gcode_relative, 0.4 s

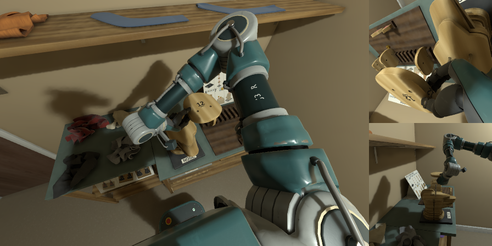R 435 -159 337, 48 -87 8, 1 -8 -100, 11, tips 15 34 125, 23 60 125, 6 60 125, -10 43 56, -22 41 51. Base. Head -20 53. Camera 123 -27 719, 56 -20 -80, -34 -94 0

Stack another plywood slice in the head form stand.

G91 G1 X0.4 Y1.3 Z0.0 A0.0 B0.0 C0.0 S0.0
M100 (base) 39.3 80.1 -0.2
